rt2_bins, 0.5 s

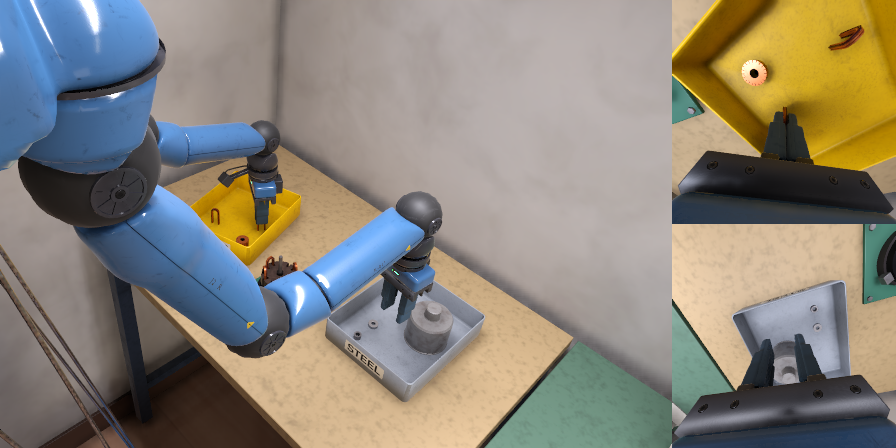R 566 -260 1016, 1 0 -100, 10 100 0, 31. L 630 199 908, 0 0 -100, 50 87 0, 5. Base. Camera -97 -648 1810, 59 50 -63, 70 -71 10

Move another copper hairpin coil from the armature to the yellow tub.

0 128 128 128 128 128 128 172 128 128 128 128 128 128 211 128 128 128
